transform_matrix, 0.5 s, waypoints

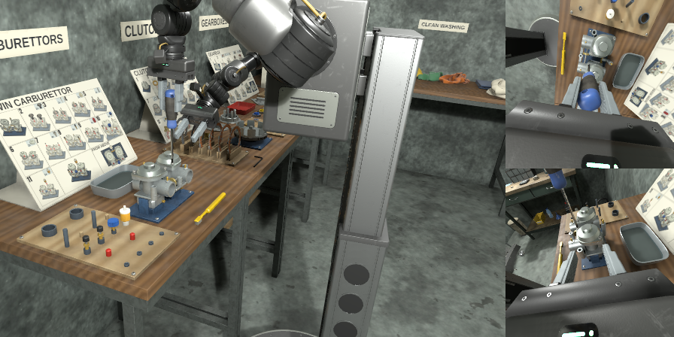R 417 -130 1008, 13 90 -42, 99 -15 0, 48. L 407 7 1135, 1 4 -100, 99 -14 0, 33. Base. Camera -19 987 1428, 18 -90 -40, -97 -23 6
right matrix: 0.066 0.989 0.134 0.417 0.419 -0.149 0.896 -0.130 0.906 -0.003 -0.424 1.008; gripper: 0.048
left matrix: 0.138 0.990 0.010 0.407 0.990 -0.138 0.038 0.007 0.039 0.004 -0.999 1.135; gripper: 0.033
base: 0.000 0.000 0.000

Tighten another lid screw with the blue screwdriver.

right matrix: 0.067 0.989 0.134 0.417 0.419 -0.149 0.895 -0.129 0.905 -0.004 -0.425 1.008
left matrix: 0.955 0.294 0.043 0.409 0.294 -0.956 0.010 0.004 0.044 0.003 -0.999 1.131; gripper: 0.000
